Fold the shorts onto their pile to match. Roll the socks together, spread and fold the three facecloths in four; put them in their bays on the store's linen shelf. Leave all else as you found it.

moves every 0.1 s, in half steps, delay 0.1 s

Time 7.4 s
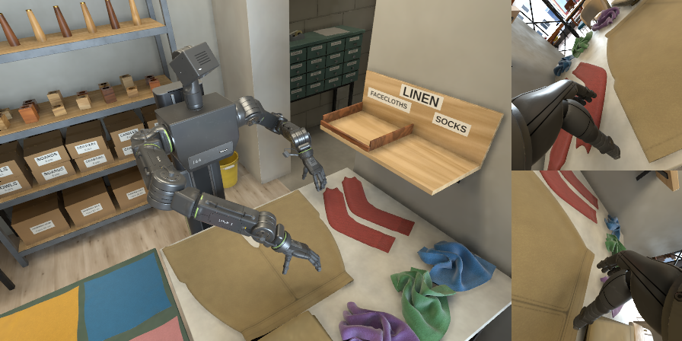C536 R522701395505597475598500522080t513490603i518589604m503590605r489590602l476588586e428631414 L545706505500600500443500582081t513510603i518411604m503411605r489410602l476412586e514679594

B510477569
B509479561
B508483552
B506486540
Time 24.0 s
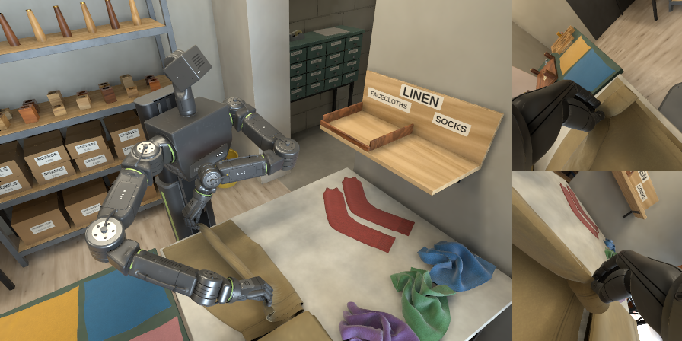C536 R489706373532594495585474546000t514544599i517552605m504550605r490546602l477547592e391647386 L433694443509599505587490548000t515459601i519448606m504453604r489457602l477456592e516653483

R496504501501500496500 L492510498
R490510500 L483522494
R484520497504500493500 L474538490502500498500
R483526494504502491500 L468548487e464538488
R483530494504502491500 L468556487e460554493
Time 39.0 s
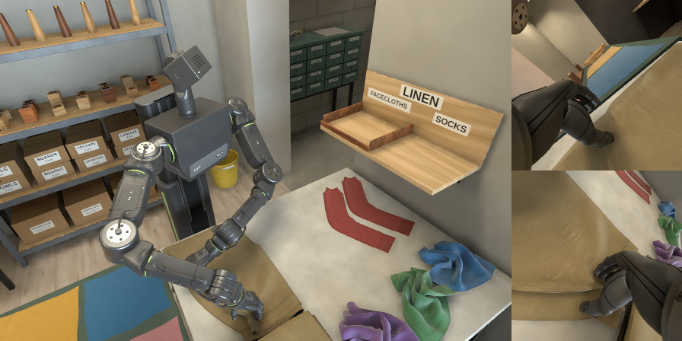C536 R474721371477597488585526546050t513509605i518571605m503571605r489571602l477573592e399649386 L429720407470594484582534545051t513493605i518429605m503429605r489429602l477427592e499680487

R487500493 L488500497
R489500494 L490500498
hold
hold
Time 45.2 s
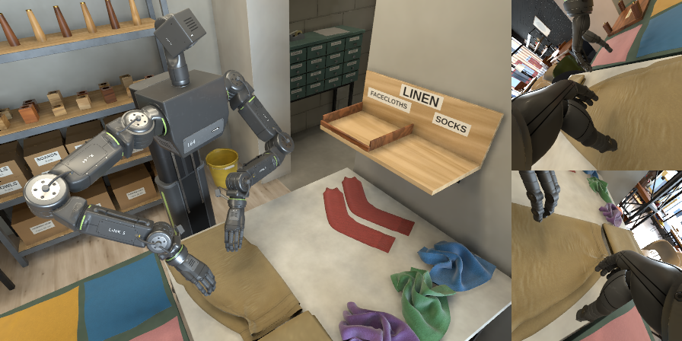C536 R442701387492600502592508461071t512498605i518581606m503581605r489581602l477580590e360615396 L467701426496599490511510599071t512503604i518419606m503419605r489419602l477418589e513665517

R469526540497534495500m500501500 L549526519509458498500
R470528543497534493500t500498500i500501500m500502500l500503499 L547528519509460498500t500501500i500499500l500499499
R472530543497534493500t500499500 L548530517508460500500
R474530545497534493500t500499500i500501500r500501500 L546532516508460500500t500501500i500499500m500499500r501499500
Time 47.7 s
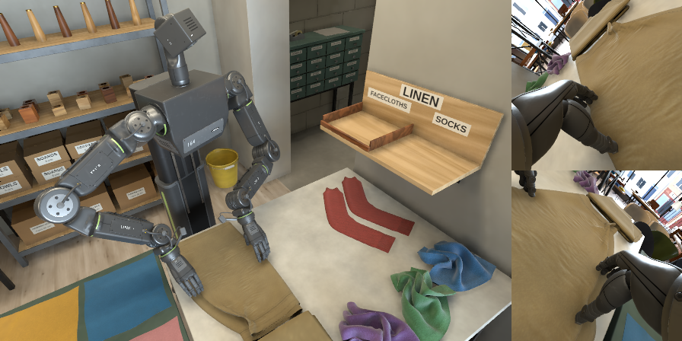C536 R431721402507599507568501426076t512495605i517584606m503584605r489583602l476583588e361625398 L482721429500600500447500585076t512505604i518416605m503416605r490416602l476417588e499674520

hold
Lm501500500
R500500502 L500500502
R502502502 L500502502
R502504502 L500504502m500501500
R502506502 L500504502
R500506502 L499506504
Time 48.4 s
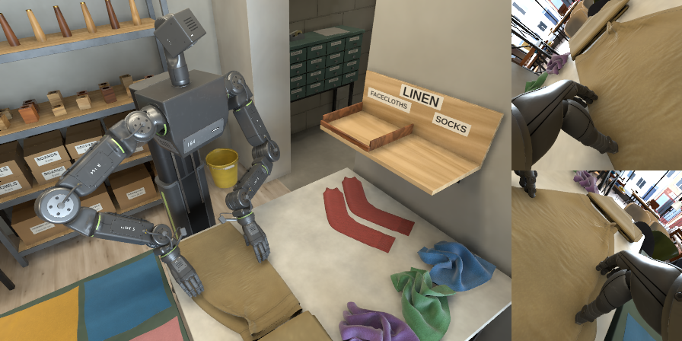C536 R431722402507599507568501426076t512495605i517584606m503584605r489583602l476583588e361625398 L482721429500600500447500585076t512505604i518416605m504416605r490416602l476417588e499674520

R500506502 L501506504m499501500
R499506504 L501506504
R501506504
R502508502 L500504502
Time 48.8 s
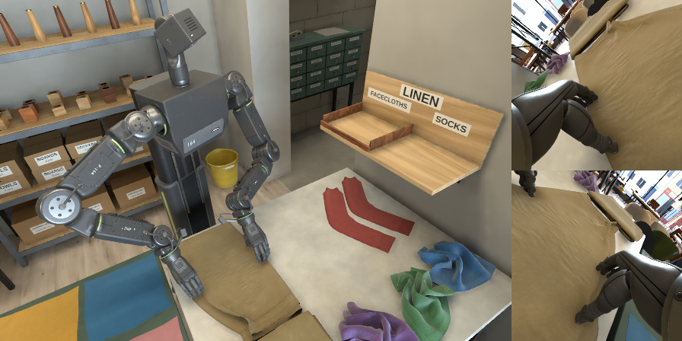C536 R431723402507599507568501426076t512495605i517584606m503584605r489583602l476583588e362626398 L482722429500600500447500585076t512505604i518416605m504416605r489416602l476417588e499674520

hold
Rt501500500i501500500 L500504502
L500506502
R500504502t501501500 Lm499502501
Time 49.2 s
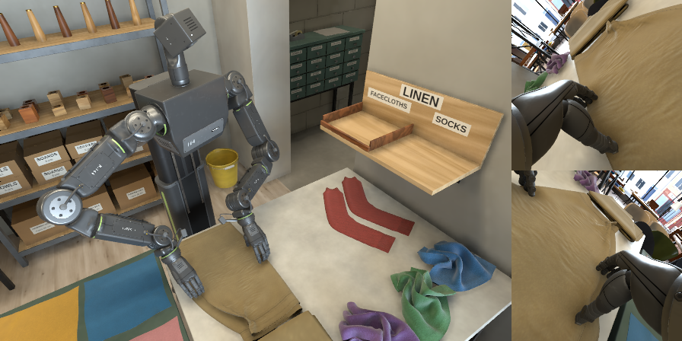C536 R431723402507600507567500426077t512494605i517584606m503584605r489583602l476583588e362627398 L482722429501600500447500584077t512505604i518416605m503416605r489416602l476417588e499674520

hold
Li500501500
Lm500503501
Ri500499500
Rt501502500i500499499
Rt501504500i500497499m500497500r501498500l500499501 Lt500497501i500503500m500505501r501503500l500501501
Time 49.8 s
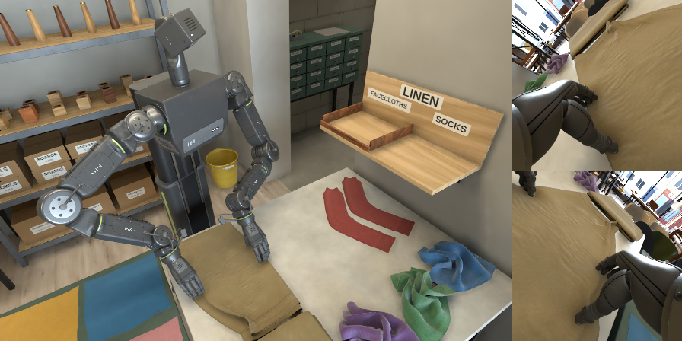C536 R431723402507600507568500426077t512494604i518583605m503584605r489583602l476583588e362627398 L482723429501600500446501584076t512505604i518416605m503416605r489416602l476417588e499675520

R499504504t500507501i500497500r501494500l500496502 Lt500492502i500504501m500503501r500506500l500504502
R499504506t500516502i500493502m500494501r500493500l500495502 L499506506t501484501i500508501m500505500
R496504507t501524501i500488502m500491501r500494500l501495502 Lt501477500i500511501m501507500
R496504507t501523500m500491501 L496506507i500510501
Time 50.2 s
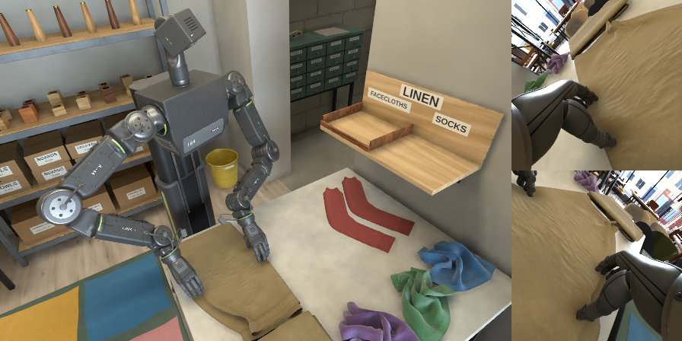C536 R431723402507599507568500426062t513504606i518578606m503581605r490576602l477578591e362627398 L482723429501600500446501584060t513493606i518422606m503418605r489421602l476420590e499675520

R494506507i500491500m500493500 L498506508t501484498i500510500m500507500r500504500l500503501
R497506505t500514497i499491499m500493499r500497500l500496501 L498506508t501484496i500513499m500511500r500508500l500507502
R497506505t500513496i500488498m500489499r500491500l500491501 L498506508t500491498m500511500r500512500l500511501
R497504505t500508498i500491499r500490500l499492501 Lt500497499l500507501
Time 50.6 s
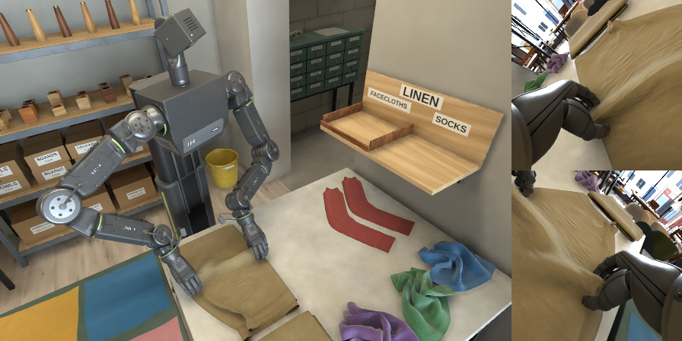C536 R431723403507599507568500426035t514522604i518569606m503571604r490572602l477572592e361627398 L482723430500600500447500585034t514476603i518431605m503428605r489429602l477428592e499675520

R494504507t499499500i500495500m500495501r500494500l499497500 L498506508t499504500i500504499m500504500r500504500
Rt499491501i499500500m500499501r500499500 L496506509t499509501i500501500
R492504508t499487502i500503500m500501501r500503500l500502499 Lt499512501i500498500m500501501r500498500l500499500
R492504508t499490501i499500500m500498500r500500499l501499500 L496504509t499508501i500501500m500504501r501500500l500501500
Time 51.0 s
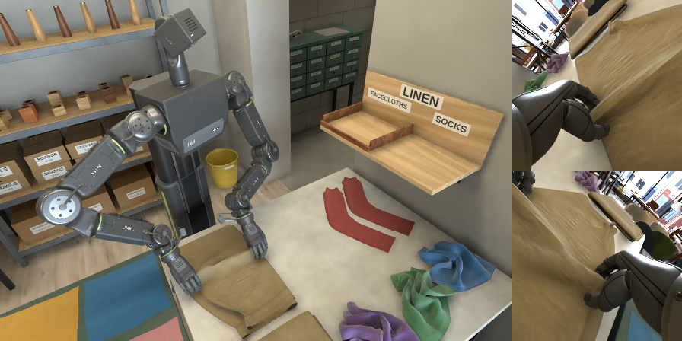C536 R430723403508599507568500426034t513520604i518566605m504568605r490566602l476569592e361627398 L481723430500600500447501585037t513481604i518433605m503430605r489433602l477431592e499675521

R492504508t499492501i500499500m500497500r500499500 L498506510t500506501m500505501r500501500
Rt499499500i500497500m500497500r500497500l500497500 L496506509t500500501i500503500m500503500r500503500
R494506507t500501500i500496500m500495500r500497500l500497500 L496508509t500498500i500504500m500505500r500503500l500503499
R494506507t500504500i500495500r500495500l500496500 L496508509t500495499i499502500m500502500r500504500l500504500
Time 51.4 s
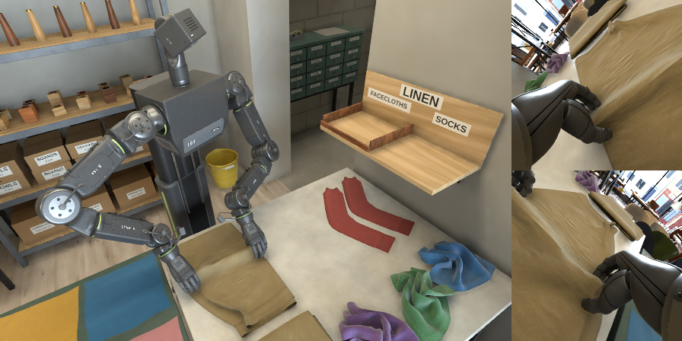C536 R430723404507599507568500426040t513514604i518566605m504568605r490565602l477566592e361626398 L481723431501600500447501585041t513486605i518434605m503432605r489435602l477433592e498675522

R494506509i500495500m500495500l500497500 L496506509t501487498i499506500m500504500l500504500
R492506507t500504500i500495500m500495500r500495500l500496500 L498506510t501480495i499510499m500506499r500503500
R492504507t500504500i500495500l500496500 L498506510t501481495i500511498m500507499l500502500
R494506507i500494500m500496500r500496500l500495500 L498506510t501485496i500511498m500507499r500504500l500504500
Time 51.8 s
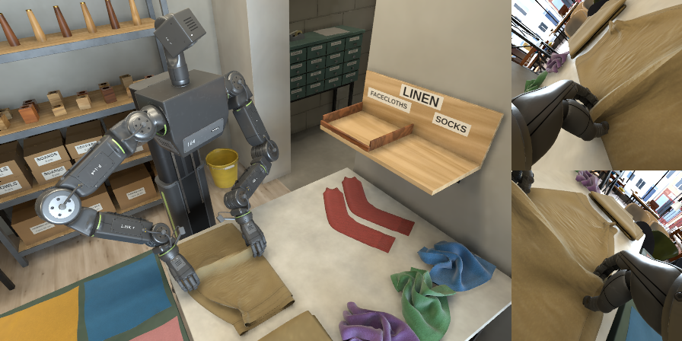C536 R429723404507599507568500426033t513518604i518563606m504564605r490560602l477563592e361626398 L480723432500600500447501585024t514473602i517439605m503435604r490438602l477437592e498675522

R494506507t500503500i500494500m500496500r500497500 L498506510i500509498m500507499r500504500l500504500
R494506507t500504500i499494499m500493500r500495500l500495500 L496506509t500492498i500509499m500507500r500505500l500505500
R492504507i499493499m500496500
R492504507t500504500m499494500r500495500l500495500 L498506510t500493498i500508499m500505500r500503500l500503500
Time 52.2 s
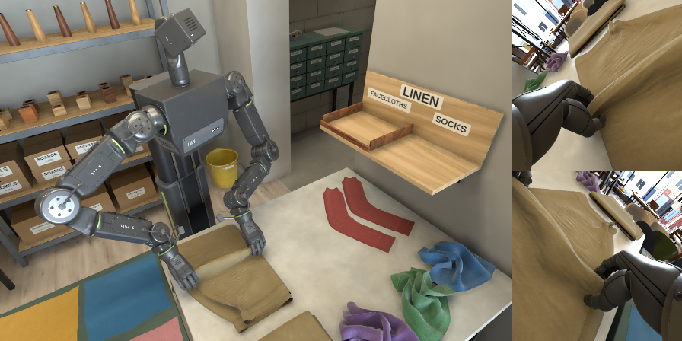C536 R428723405507599507568500426024t513521604i518558605m504559605r490555602l477556592e360626398 L480723433500600500447500585010t515465601i518444605m503441604r490444602l476442592e498676523

R492506507t500504500i500495500 L498508510i499509498m500506499r500503500l500503500
R494506507t500504500i500495500m500493500r500495500l500495500 L498506510t500492497
R494506507t500504500i500494500m500495500 L498506510i499510498m500506499r500502500l501502500
R492506508t500505500i499493499m500495500r500494500l500495500 L498508510t500492497m500506499r500502500l501502500
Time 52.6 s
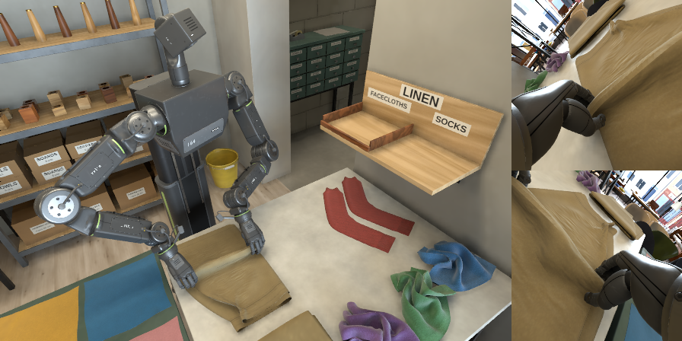C536 R428723406508599507568500426020t513523605i518556606m503556605r490551602l476552592e360626398 L479723433500600500447500585009t515465601i517445605m503442604r490446602l476445592e498676523

Rt500506500i499497499m500499500r500494500l500494500 L498508510i500510497
R492506508t500503499i499495499m500498499r500498499l500498500 L498508510t500491497m500507499r500502500l500502500
Rt501511497i499491498m500496499r500499499 L498506510
R495504505t501518494i499486496m500493498
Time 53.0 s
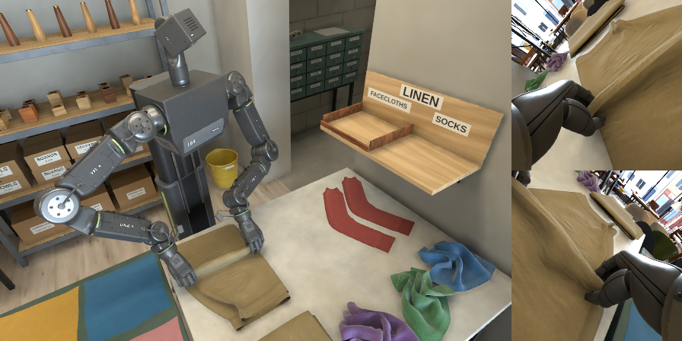C536 R427723406508599507568500426017t513525605i518555606m503555605r489547602l476547592e360626399 L479723434500600500447501585008t515465601i518446605m503443605r490449602l477447592e498676524

Rt502522492i499484495m500492498 Lt500490496i500510497r500501500
Rm500494498 Ll500501500
R498506502m500496498r500498500
Rl501499500 L501508504
Ri499487496 Lr500501500
Rm500496499 Lm501507498
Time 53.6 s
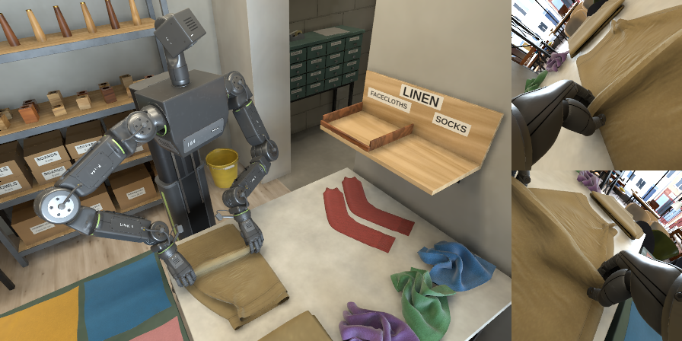C536 R427723407508599507568500426007t513532603i517552606m503551604r489547603l477547592e360626399 L479723434500600500447500585007t515465601i518446605m503443605r490450602l477448592e498676524

Li499510497
Rt502516493i500486495m501495498
Rr500498499
Rl500499500
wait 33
R500492502498500500500 L501496504500500500500
R500478500 L502482502
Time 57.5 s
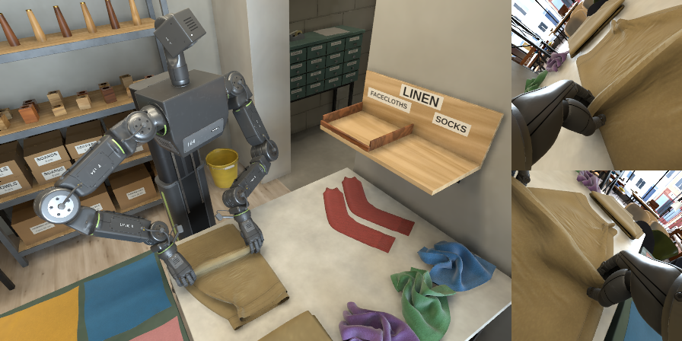C536 R427723407508599507568500426006t514532603i519551606m504550605r489546602l477546592e360626399 L479723434500600500447500585007t515465601i517446605m504444605r489450603l477448592e498676524

R503460497496500499500 L502464500498500500500t500489496
R503446495494500501500 L503448497496500499500i500510497l500501500
R506436493494500501500 L503438497495500497500r500501500
R505434495494500501500 L501432494495500497500t500489495m500505498e469512501
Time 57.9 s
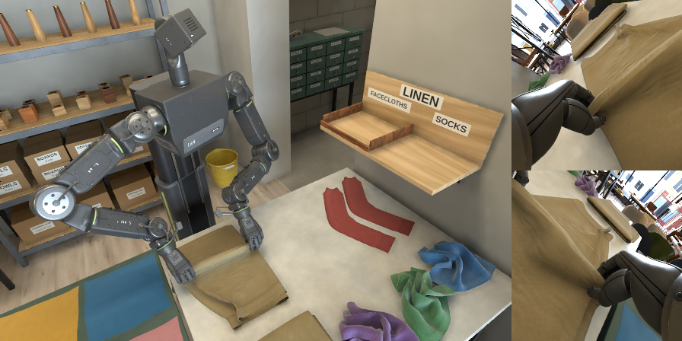C536 R428717406508600505568499426005t514533603i519550605m504550604r489546602l477546592e358623399 L479717434500600499447501585005t515464602i518447605m504446605r490450602l477449592e499676524

R508432493494502499500 L500432492i499511497e400536517
R506434493494502499500 L501434494497500497500m500506498e354546519
R506434493494500499500 L505436497497498497500e339536514
R505434495494500499500 L506438499t500488495r500501500l500501500e356520501
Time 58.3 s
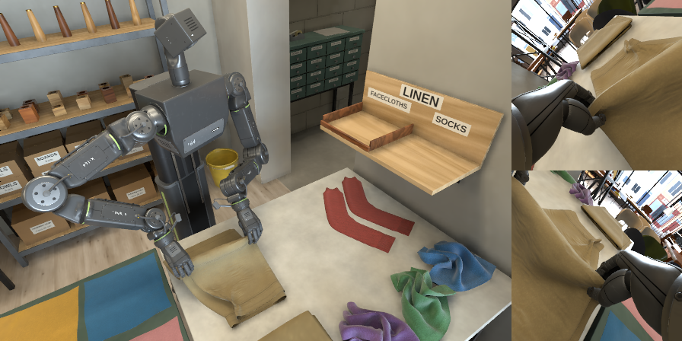C536 R429705404508600501567496426005t514533603i519550605m504550604r489546602l477546592e354615400 L479705432502600496447504585005t515464602i517447605m504446605r490451602l477449592e482681526

R507442495494500499500 L506448499497498497500e387508494
R507456497 L506460501i500511496e418500490
R504474499496500499500 L504476501m500506498e450498493
R502486500
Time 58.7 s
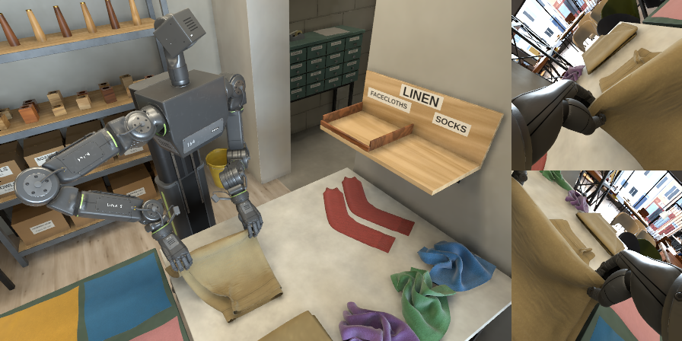C536 R430698403508600499567494426005t514533603i519550605m504550604r489546602l477546592e353612401 L480698432502600495446506584005t515464602i518447605m504446605r490452602l477450592e468682525

hold
Lr500501500l500501500
hold
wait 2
R507486497 L504484499495500497500
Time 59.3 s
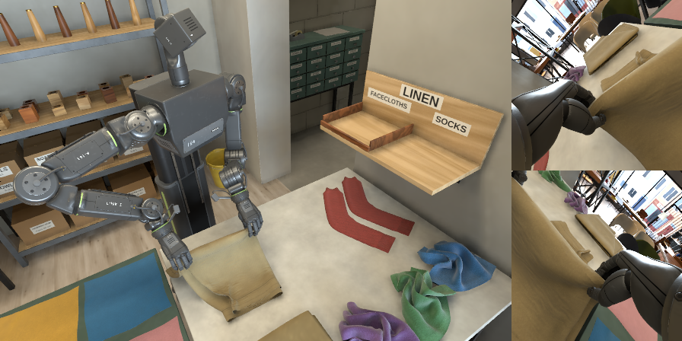C536 R430697403508600498567493426005t514533603i519550605m504550604r489546602l477546592e352611401 L480697431503600495446506584005t515464602i518447605m503447605r490453602l477451592e465682525

R514470491500498500500 L511470494491500494500
R526452483 L521450490488500491500
R533440479498496502500 L527440488484500488500
R540434476498496502500 L532432486482500488500e532498486
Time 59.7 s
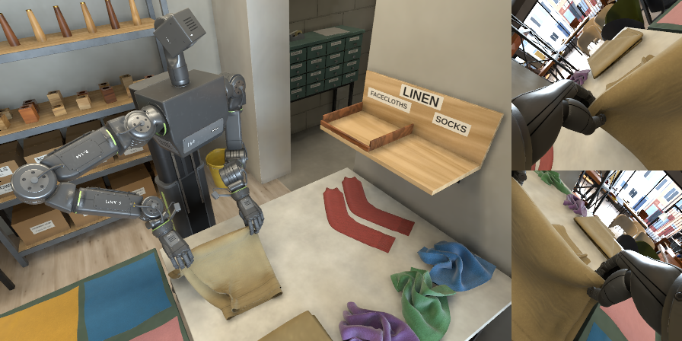C536 R433691400508600498568493427005t514533603i519550605m504550604r489546602l477546592e352609401 L483691430507599489447513584005t515464602i518447605m503447605r490453602l477451592e467682523

R542432474498494502500 L534432487480500487500e542498487
R546434475496492499500 L535434489482498488500
R548438476495492495500 L537438492484494488500
R550440476493490492500 L538440494486490489500t500487495
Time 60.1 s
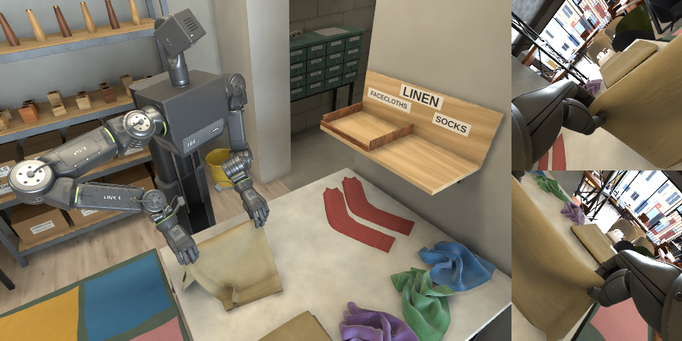C536 R440681396508600497571492430005t514533603i519550605m504550604r489546602l477546592e352608401 L489681427514597480447524581005t515464602i518447605m503447605r490453602l477451592e472681521

R552440477492488490500 L540442496486488489500e504494480
R554442477490488490500 L542442497486488491500i499512496e502494480
R558442478490486488500 L544444497486488491500
R560446478490486488500 L545446500486488491500t500487494
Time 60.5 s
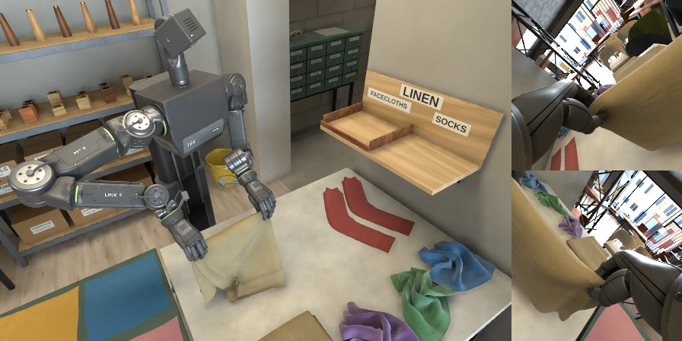C536 R448673392513599494574486434005t514533603i519550605m504550604r489545602l477546592e353608400 L494673426519595474444532576004t515464602i518447605m503446605r490453602l477451592e473681519

R562446477490486488500 L545448500488486489500m500507498
R562450477490488488500 L545450502488486489500e522492484
R564450479488488487500 L545452502488486489500e526492485
R564454479489486485500 L544454504488486489500r500501500l500501500e527492488
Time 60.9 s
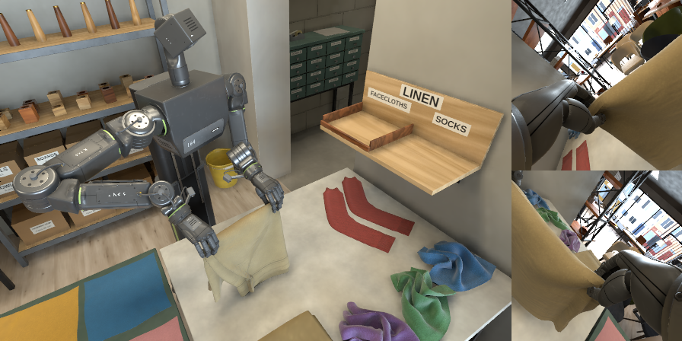C536 R458665388520598490577478441005t514533603i519550605m504550604r489545602l477546592e357611398 L502665425527592470441540570004t515464602i517447606m503447606r490453602l477451592e475679516

R565456482489484485500 L544458504488484489500m501507497e523492487
R565456482489484483500 L544458506488484489500
R567458484488484481500 L544460506488484489500
R567460484488484479500t501516494 L546462506490482488500
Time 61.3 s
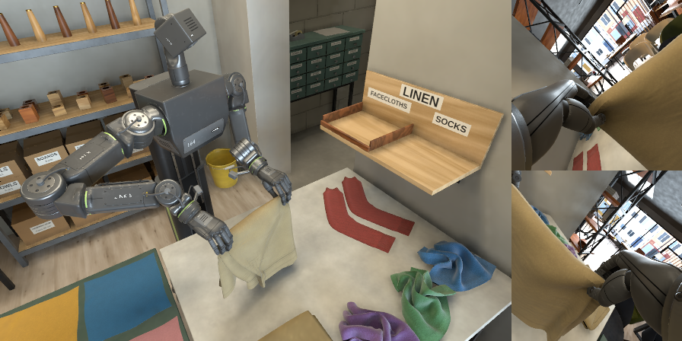C536 R469658384528595487580469449004t514533603i519550605m504550604r489545602l477546592e362614395 L509658425534588467438548562004t515463602i517447606m503447606r490454602l477452592e479678514

R569462484488482479500 L546462506490482488500e525490487
R571464485488482479500 L545464508490482490500e531490490
R571466485490484481500 L545466508490484490500e534490493
R562472489491486484500i498487495m500495498r500499500 L539474509492486490500e528492494
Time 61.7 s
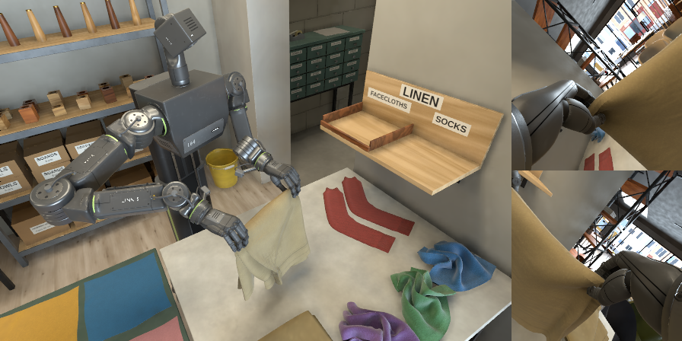C536 R482652381541590484580456460004t514533603i519551606m504550604r489545602l477546592e370618391 L518652426544583466435555552004t514463602i517447606m503447606r490454602l477452592e484676512

R549478492493490486500 L531478509493488492500e521494496
R529486498i499486495 L517486506495492495500
Rt501516493
hold
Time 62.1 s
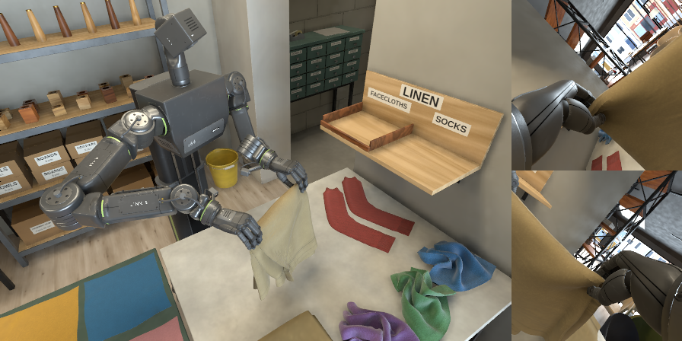C536 R489649379547587484579450465004t514533603i518551606m504550604r489545602l477546592e374620390 L522649426548581466434559547004t514463602i517447606m503447606r490454602l477452592e486676511

Rr500499500
L501498504
hold
hold
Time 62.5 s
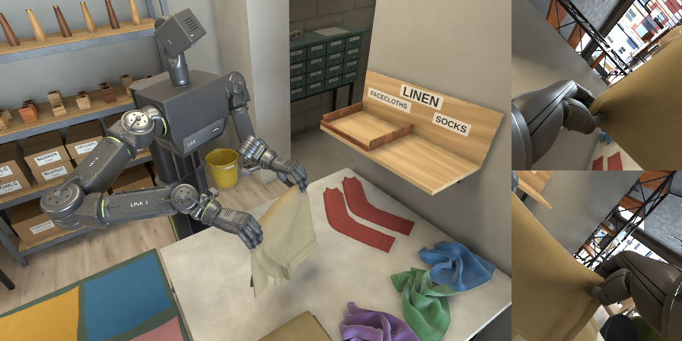C536 R489649379547587483579450465004t514533603i518551606m504550604r489544602l477546592e374620390 L522649426548581466434559547004t514463602i517447606m503447606r490454602l477452592e486676511

hold
hold
hold
hold
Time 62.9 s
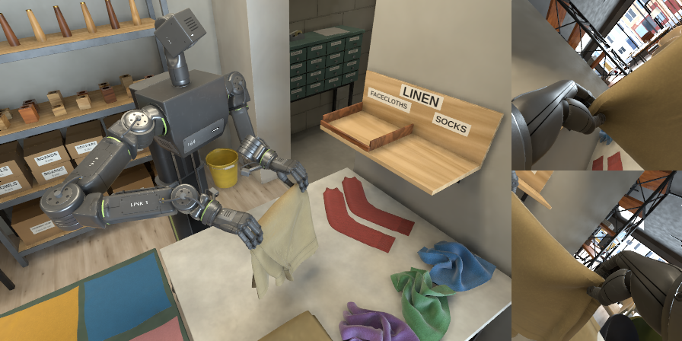C536 R489649380547587484579450465004t514533603i518551606m504550604r489544602l477546592e374620390 L522649426548581466434559547004t514463602i517447606m503447606r490454602l477452592e487676511

hold
hold
hold
hold
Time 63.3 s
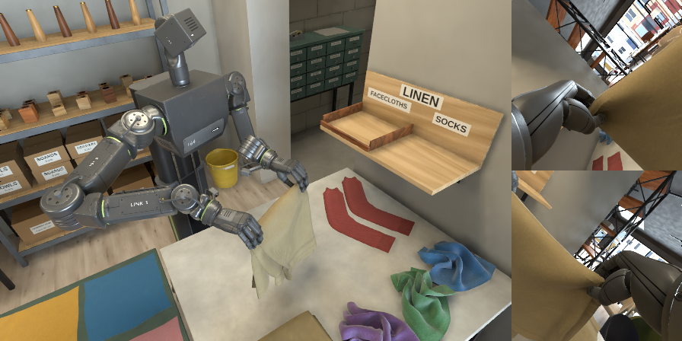C536 R489649380547587484579450465004t514533603i518551606m504550604r489544602l477546592e374620390 L522649426548581466434559547004t514463602i517447606m503447606r490454602l477452592e487676511

hold
hold
hold
Rl500499500
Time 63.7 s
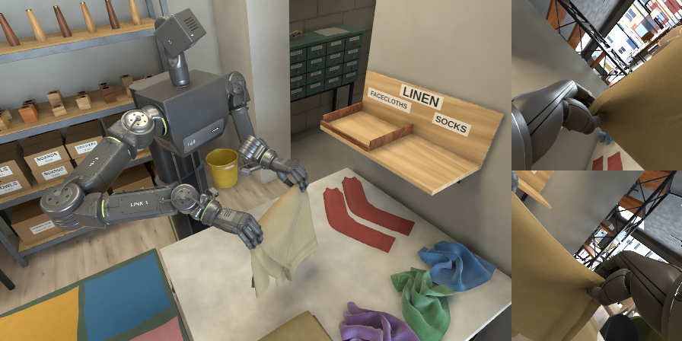C536 R489649380547587483579450465004t514533603i518551606m504550604r489544602l477546592e374620390 L522649426548581466434559547004t514463602i517447606m503447606r490454602l477452592e487676511

hold
hold
hold
hold
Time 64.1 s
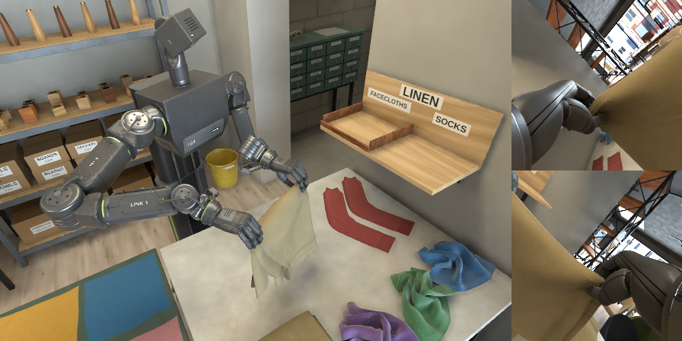C536 R489649380547587484579450465004t514533603i518551606m504550604r489544602l477545592e374620390 L522649426548581466434559547004t514463602i517447606m503447606r490454602l477452592e486676511

hold
hold
hold
hold
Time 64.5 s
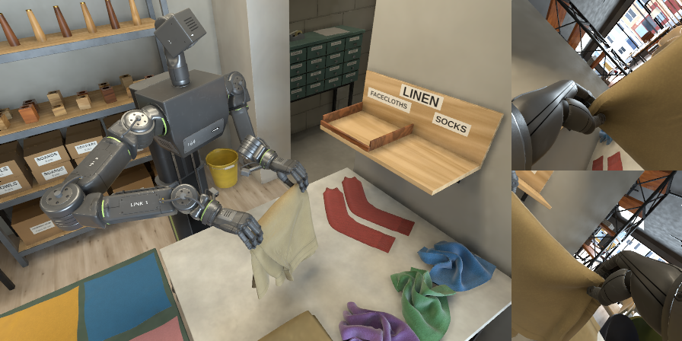C536 R489649380547587484579450465004t514533603i518551606m504550604r489544602l477545592e374620390 L522649426548581466434559547004t514463602i517447606m503447606r490454602l477452592e487676511

hold
hold
hold
hold
hold
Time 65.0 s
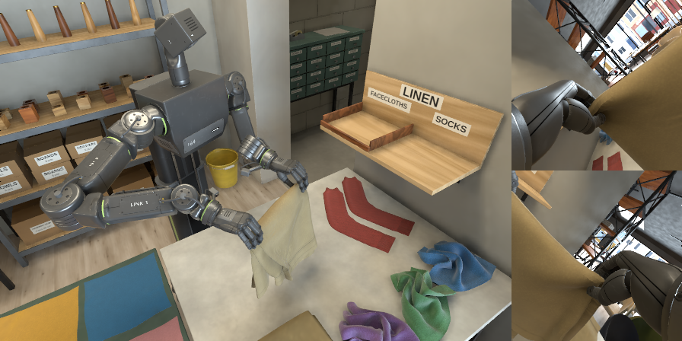C536 R489649380547587484579450465004t514533603i518551606m504550604r489544602l477545592e374620390 L522649426548581466434559547004t514463602i517447606m503447606r490454602l477452592e487676511

hold
hold
B501500499
B508504491
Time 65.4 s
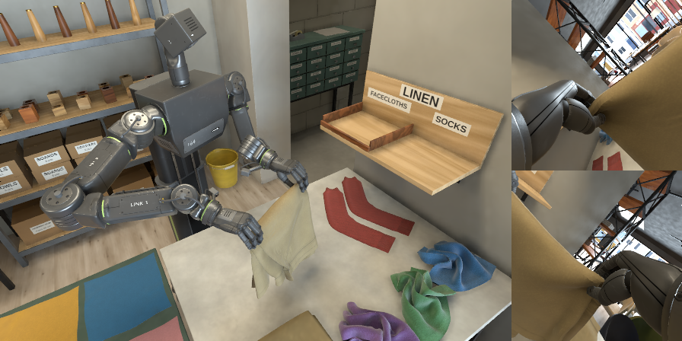C536 R489649379547587483579450465004t514533603i518551606m504550604r489544602l477545592e374620390 L522649426548581466434559547004t514463602i517447606m503447606r490454602l477452592e487676511

R500498502 B519509478
L505500503 B531515463
B541519450
B549523440
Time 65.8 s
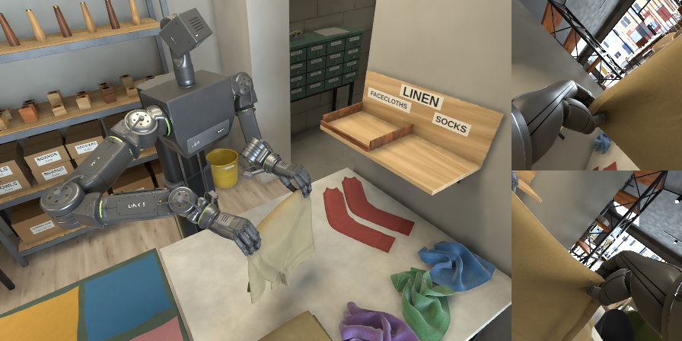C536 R487649370546587479575450458004t514533603i518551606m504550604r489544602l477545592e375620391 L525649414545580461439559553004t514463602i517447606m503447606r490454602l477452592e498676502

B554525434
L498498502 B556526431
B556525431
B554524435
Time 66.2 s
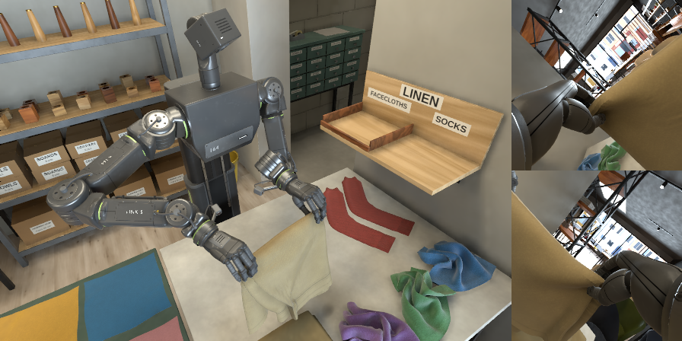C536 R483649352540587471566450444004t514533603i518551606m504550604r489544602l477545592e376620395 L529649388536581453450559564004t515463602i517447606m503447606r490454602l477452592e519676479

B548522442
B539518452
B528513465
B517508479
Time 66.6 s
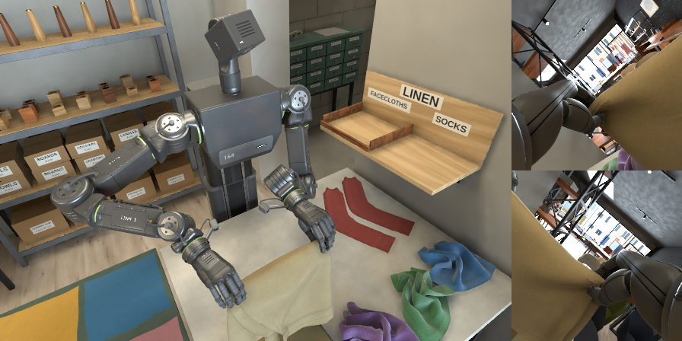C536 R478649339536587465557450435004t514533603i518551606m504550605r489544602l477545592e377620397 L528649367529581449460559570004t515463602i517447606m503447606r490454602l477452592e530676460

hold
hold
hold
hold
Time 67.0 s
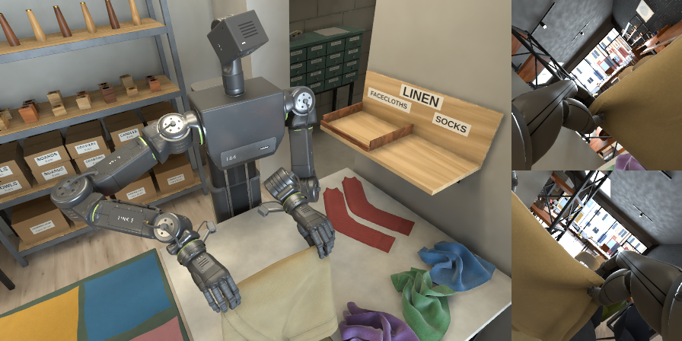C536 R476649339536586464556450434004t514533603i518551606m504550605r489544602l477545592e377620398 L526649367529580448461559570004t515463602i517447606m503447606r490454602l477452592e531676458

hold
hold
hold
hold
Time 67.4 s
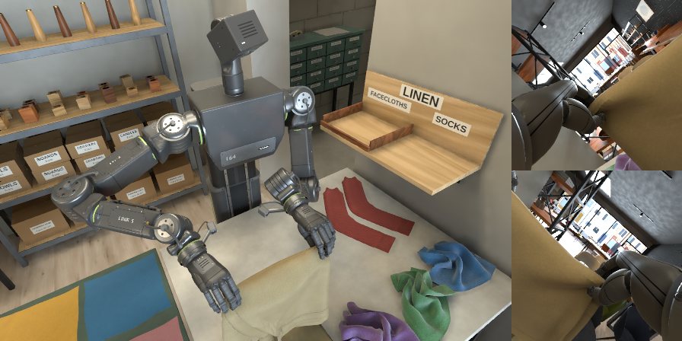C536 R476649338535587465556450434004t514533603i518551606m504550605r489544602l477545592e378620397 L527649366529581448461559571004t515463602i517447606m503447606r490454602l477452592e532676458

hold
hold
hold
hold
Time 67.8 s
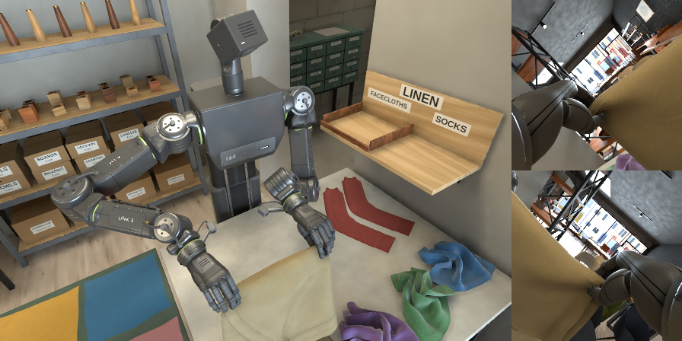C536 R476649338535587465556450434004t514533603i519551606m504550605r489544602l477545592e378620397 L527649366529581448461559571004t515463602i517447606m503447606r490454602l477452592e532676458

hold
hold
hold
hold
